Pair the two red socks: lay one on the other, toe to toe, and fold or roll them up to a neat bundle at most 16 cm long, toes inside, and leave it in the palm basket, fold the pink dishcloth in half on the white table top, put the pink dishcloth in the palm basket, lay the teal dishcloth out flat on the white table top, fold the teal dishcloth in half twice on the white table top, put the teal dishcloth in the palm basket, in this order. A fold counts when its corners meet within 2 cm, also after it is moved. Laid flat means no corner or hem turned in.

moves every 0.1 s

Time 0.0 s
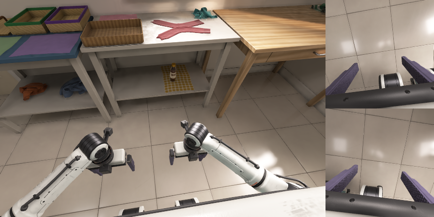C550 R527668305500600500599500514128e585604258 L449662292500600500599500514128e404601232 E492552

hold
R500498500 L500498500
R500493500e500493500 L500493500e500493500
R500485500e500484500 L500485500e500484500
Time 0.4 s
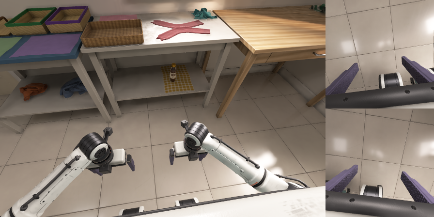C550 R527667305500600500599500514128e585605258 L449662292500600500599500514128e404602232 E492552

R500479500e500479500 L500479500e500479500
R500475500e500479501 L500475500e500479501
R500476500e500480501 L500476500e500480501
R500479500e500480500 L500479500e500480500
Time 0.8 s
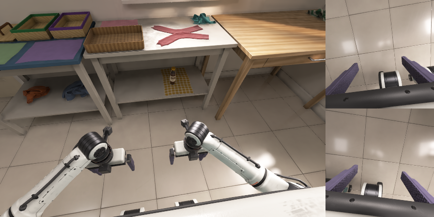C550 R527666305500600500599500514128e586605258 L449660292500600500599500514128e404602233 E492552

R500479500e500480500 L500479500e500480500
R500480500e500480500 L500480500e500480500
R500481500e500480500 L500481501e500480500
R500481500e500480500 L500481500e500480500
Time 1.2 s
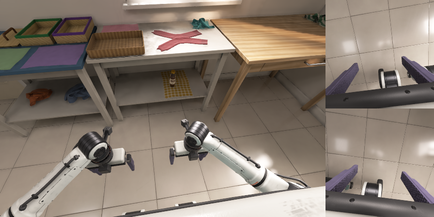C550 R527666305500600500599500514128e586605258 L449660292500600500599500514128e404602233 E492552

R500481500e500480500 L500481500e500480500
R500481500e500480500 L500481500e500480500
R500482500e500480500 L500482500e500480500
R500486500e499481499 L500486500e501481499
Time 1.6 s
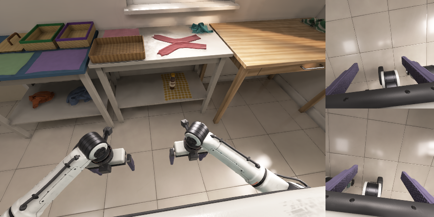C550 R527667306500600500599500514128e586605258 L449661292500600500599500514128e404602233 E492552

R500493500e499488499 L500493500e501488499
hold
hold
hold
hold
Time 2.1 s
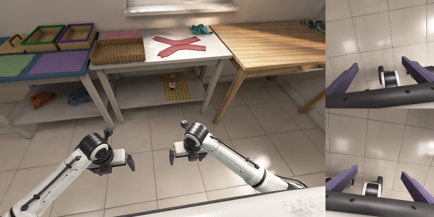C550 R527668305500600500599500514128e585604258 L449662292500600500599500514128e404601232 E492552

hold
hold
R499498502501498500500
R498495506501496500500
R497492509502494501500e504495512
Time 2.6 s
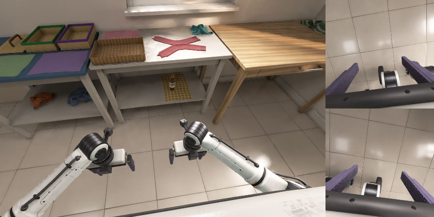C550 R527667307500600501598500518128e585604259 L449662292500600500599500514128e404601232 E492552

R496489512502492501500e506492516
R496486514503490501500e506490519
R496484516503488500500e507488522
R497482517504486500500e508485524
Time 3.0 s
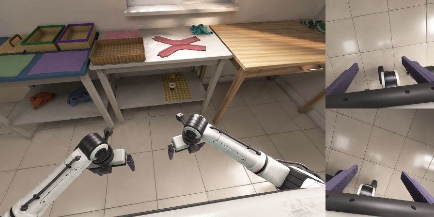C550 R525660314499600506594499534128e588599267 L449662292500600500599500514128e404601232 E492552

R498479518504485500500e509482526
R500477519504483499500e510478527
R502476519503482498500e511475528
R505475518503482497500e512472528
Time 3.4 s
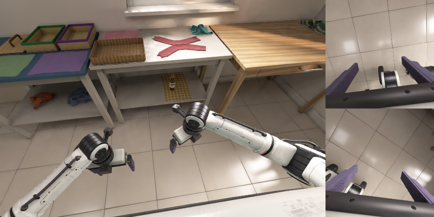C550 R525650322499599511582495557128e593590279 L449662292500600500599500514128e404601232 E492552

R509475517503482496500e513468527
R513474516502482495500e515465525
R517473515501483495500e515462522
R521473514501484494500e516460519
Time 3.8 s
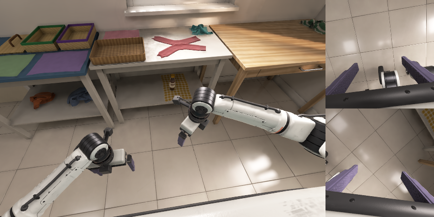C550 R532638329503599515563487577128e599575290 L449662292500600500599500514128e404601232 E492552

R524472512500484493500e516458516
R526472509499485493500e517458511
R528472507498487494500e517458506
R530472504498489495500e517457502
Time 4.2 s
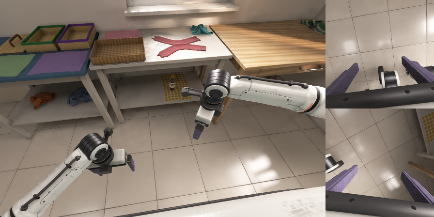C550 R542628332508599515545483588128e606556295 L449662292500600500599500514128e404601232 E492552

R530473502497491495500e518459498
R530474499496492496500e515463495
R528474497496493497500e516465491
R526475494496494498500e516468488
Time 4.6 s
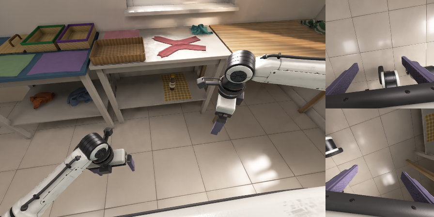C550 R556614332512599511531485594128e614539292 L449662292500600500599500514128e404601232 E492552

R523477492496495499500e514472487 Le500499501
R520480491496496500500e512476486
R517482490496497501500e513480484
R514483489496497503500e512483483
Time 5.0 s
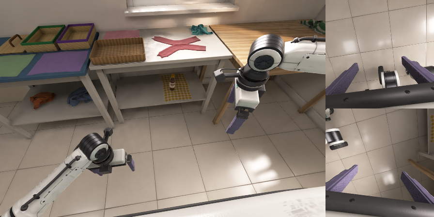C550 R565606328510599506525491596128e620528285 L449662292500600500599500514128e404601232 E492552

R511485490496498503500e511485484
R508487490497498503500e508487486
R506489490497498503500e508492487
R504490491497498504500e507495488
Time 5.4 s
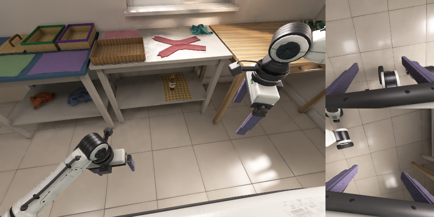C550 R568600323505600502522497597128e625523279 L449662292500600500599500514128e404601232 E492552

R502492493498499504500e505495490
R501494494499499503500e504497492
R501495496499499502500e503497494
R501497497
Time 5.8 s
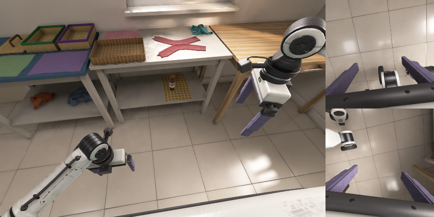C550 R569597321500600500521500598128e627521275 L449662292500600500599500514128e404600233 E492552

hold
hold
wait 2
L500499502500501500500
L500497504501503500500
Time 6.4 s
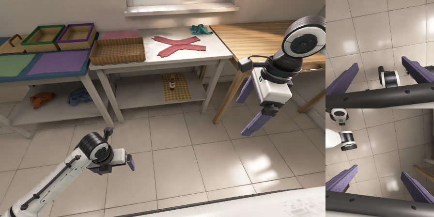C550 R569597321500600500521500598128e627521274 L449662293500600500599500513128e404601233 E492552

L501494507502505500500e495496508
L501491510502508500500e492493512
L501489512502510500500e492491515
L500487513502511500500e490488517
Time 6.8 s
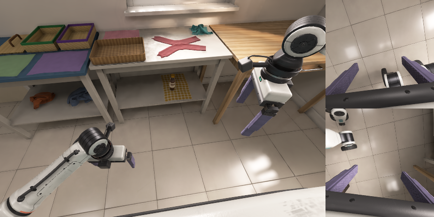C550 R569597321500600500521500598128e627521274 L450657297500600503600500500128e401598237 E492552

L500485514502513501500e488486519
L498483516503515501500e487483521
L497481516503516502500e485480522
L494480515502517503500e484476523
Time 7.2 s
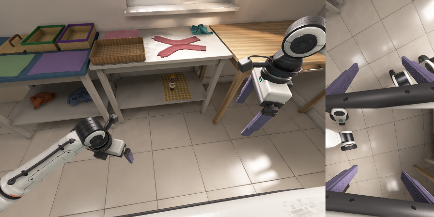C550 R569597321500600500521500598128e627521275 L449650304498600508597503477128e396590247 E492552

L492479514502518503500e484473522
L489478513501518503500e483470520
L486477511500518504500e483467519
L482476510500518505500e483464518
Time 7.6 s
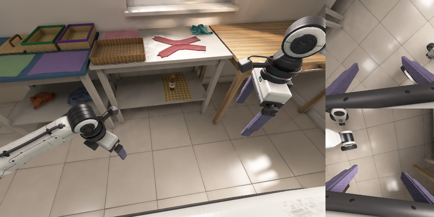C550 R569597321500600500521500598128e627521274 L443640309495599510587509451128e388577256 E492552

L480475508499517505500e483462515
L477475506498515505500e484461511
L475475503498514505500e485460507
L474475501497513505500e485460503
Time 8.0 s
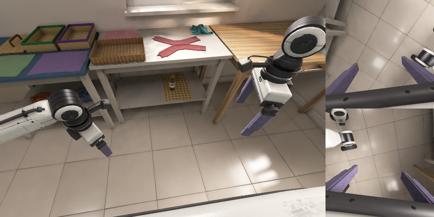C550 R569597321500600500521500598128e627521274 L433629311489599509572514432128e381560260 E492552

L473474499497512505500e486460500
L474474497496510504500e486461496
L475475495496509502500e488464492
L476476493496508501500e489466489
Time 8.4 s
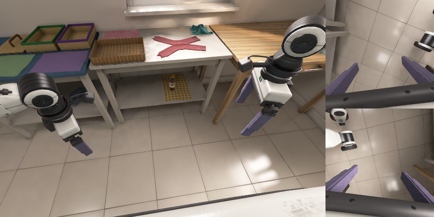C550 R569597321500600500521500598128e627521274 L421617310486599506559513421128e375543258 E492552

L478477491496506501500e490470487
Re500498500 L481477491496505500500e492473485
L484479491497505498500e493475484
L487482490497504497500e493480483
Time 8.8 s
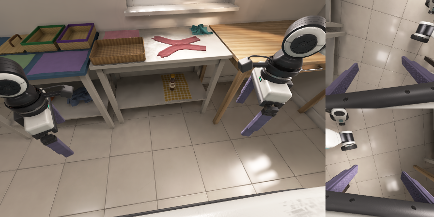C550 R569597321500600500521500598128e627521274 L413608306488599502553508416128e370530251 E492552

L490483490498503497500e494483483
L492485490498503497500e495485484
L494487491498503496500e496488485
L497488492499502496500e496489485
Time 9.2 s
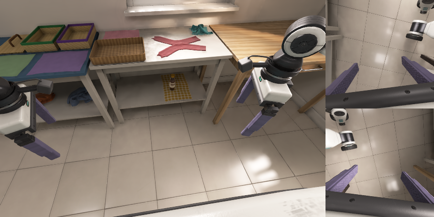C550 R569597321500600500521500598128e627521274 L410601301494600500549503413128e368524244 E492552

L498490493499502496500e498492489
L499492494499502497500e498496491
L499494495500501497500e498498491
L500495496500501498500e499497494
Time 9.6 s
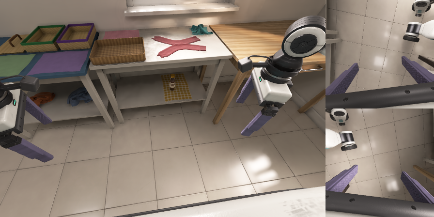C550 R569597321500600500521500598128e627521274 L410598299499600500547501412128e367522239 E492552

L500497498e499497496
L500498500500500499500
hold
L500500500
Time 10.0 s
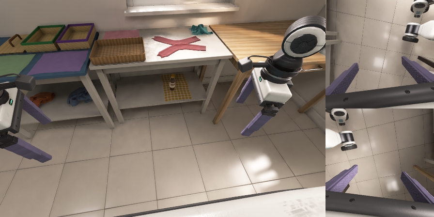C550 R569597321500600500521500598128e627521274 L410597299500600500547500412128e367521238 E492552

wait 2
E504500
E517501
E530502
E532502
